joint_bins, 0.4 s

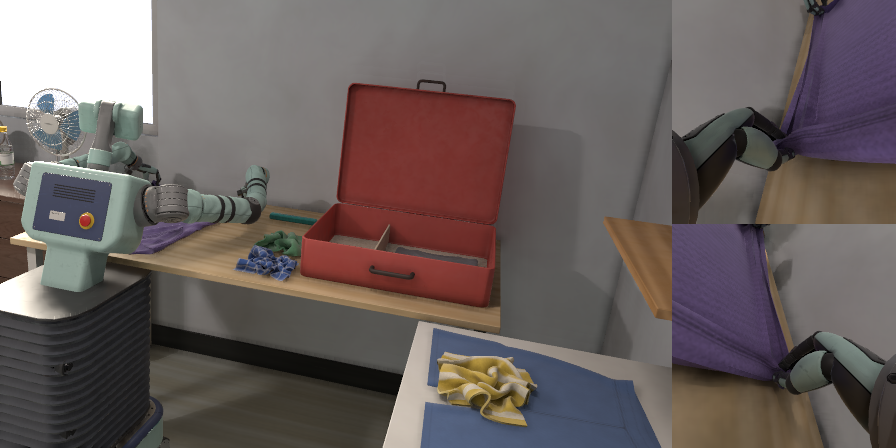R joints 82 48 -35 60 94 -65 -13, 779 -218 22, 25 0 -97, 68 71 18, 0, tips 13 37 103, 15 48 105, 4 48 105. L joints 86 51 -42 64 95 -63 -6, 775 200 42, 25 0 -97, -69 70 -18, 0, tips 12 -37 102, 15 -49 105, 3 -47 104. Torso joints 86. Base. Camera -1438 -1118 748, 92 22 -31, 26 -96 8

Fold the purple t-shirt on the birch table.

128 128 128 128 128 128 128 0 128 128 128 128 128 128 128 128 128 137 125 125 132 125 121 143 0 128 128 128 128 128 128 128 128 128 128 128 128 128
